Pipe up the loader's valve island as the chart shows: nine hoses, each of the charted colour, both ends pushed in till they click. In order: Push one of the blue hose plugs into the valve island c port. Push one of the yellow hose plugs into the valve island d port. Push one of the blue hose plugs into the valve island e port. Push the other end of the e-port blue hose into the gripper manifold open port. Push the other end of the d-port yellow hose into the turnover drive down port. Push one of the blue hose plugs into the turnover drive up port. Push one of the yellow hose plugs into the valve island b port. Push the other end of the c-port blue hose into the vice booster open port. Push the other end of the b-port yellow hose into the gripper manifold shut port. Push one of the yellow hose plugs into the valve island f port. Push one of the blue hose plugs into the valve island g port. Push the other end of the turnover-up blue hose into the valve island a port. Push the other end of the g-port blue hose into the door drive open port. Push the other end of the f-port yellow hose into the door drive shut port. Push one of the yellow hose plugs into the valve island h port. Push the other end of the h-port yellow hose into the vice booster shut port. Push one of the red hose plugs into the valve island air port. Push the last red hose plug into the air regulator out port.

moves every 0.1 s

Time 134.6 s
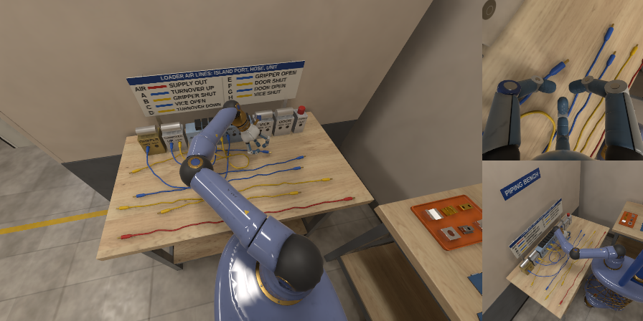C552 R526666399554584493530473409023t500480633i517509632m483510633e469610326 E488552

R520530508
R509519503
hold
hold
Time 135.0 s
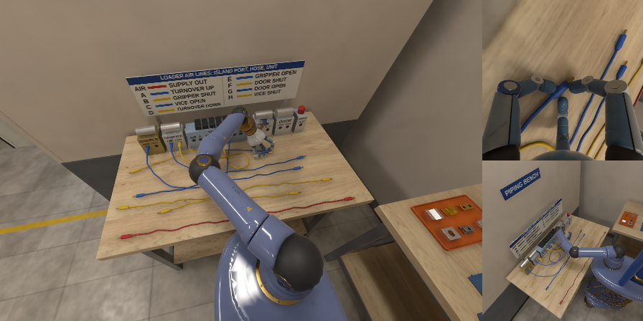C552 R532674402554584492530472409023t500480633i517509632m483510633e472614329 E488552

hold
hold
R500503501
R500505501t500503500i498499501m503498500
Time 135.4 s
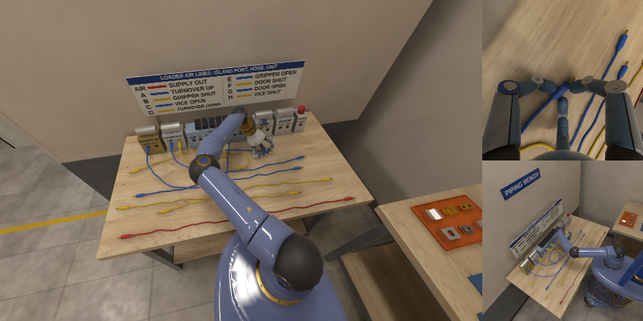C552 R532675402554584493530473409023t500480633i517509632m483510633e472614329 E488552

R501504501t500505500i496498501m505497500
Rt500505500i496498500
Rt500504500i495497500m505497500
Rt500501498i496498497m504497497
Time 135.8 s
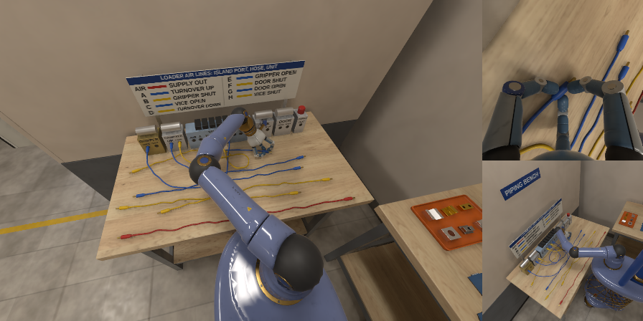C552 R532675402554584493530473409015t500485633i515508633m487508634e473614330 E488552

Rt500502498i494497497m505497496
R500501500500500499500
R499495500499500496500i496498498m503498497
R499489500499500492500i498499499
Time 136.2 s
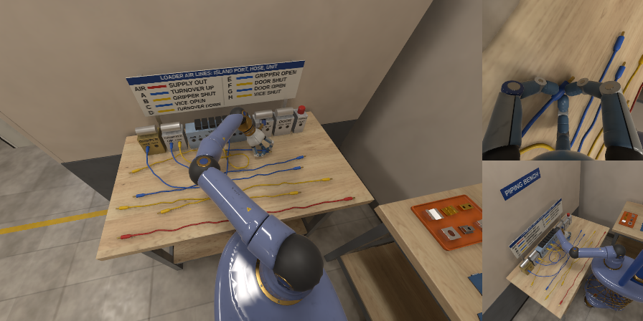C552 R532673402558581492529471409012t500485632i511506630m489508632e472615329 E488552

R499483500499500489500t500504498i499499500m504496497
R499480500498500488500t500505498m505495497
R500486500498500492500t500505497i498499500m506495496
Rt500505497i497498499m507494495
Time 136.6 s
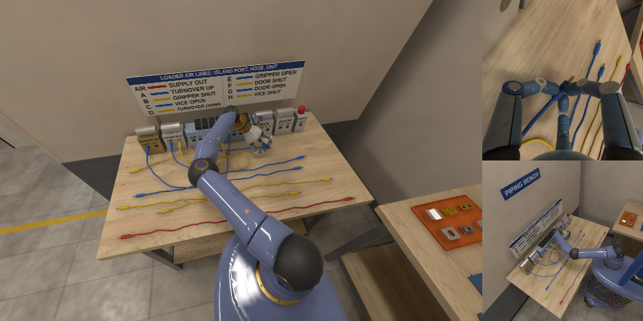C552 R532667402568573491525466409011t500485632i510506631m489508633e471617328 E488552

Rt500506496m507493494
Ri496498498m508492493
R501497497500500499500
R504482483499500491500t500508495i496498498m509491492
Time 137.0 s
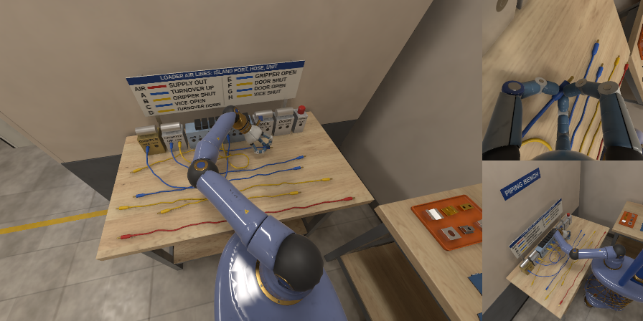C552 R532666402568572491525465410010t500485632i509505630m489508633e471617328 E488552

R506465467498500483500e475510471
R506456461497500477500t500509494i496498499m510490491e474518466
R506455464496499474500m511489489e479524468
R505461474497497473500t500510493i496497499m512489489
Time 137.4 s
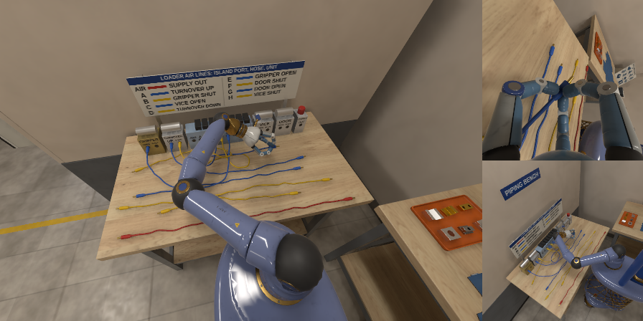C552 R535649387587549490514457411009t500485632i508505630m488508633e461624314 E488552

R502467483499492475500t500511492i496497498m512488488
R500476492502484482500m513488487
R500484498504477490500t500512491i495497497m514487486e482512454
R500491502505473495500m514486485e482498453
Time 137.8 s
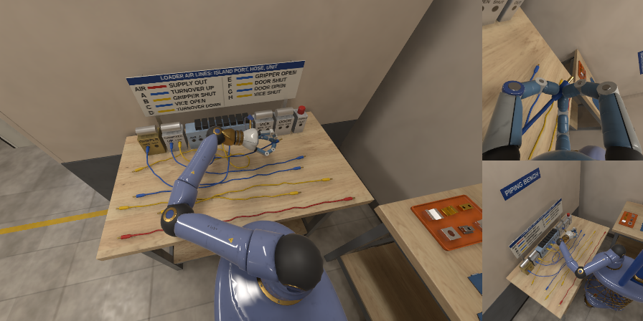C552 R536638383596525512522455413009t500485632i508504629m489507633e454632298 E488552

R499496505505471498500t500513490i495496497
R498499507505470501500i495497498m515485483
R499500509505471502500t500514489m516485483
R499501509504471503500t500515488m517485482
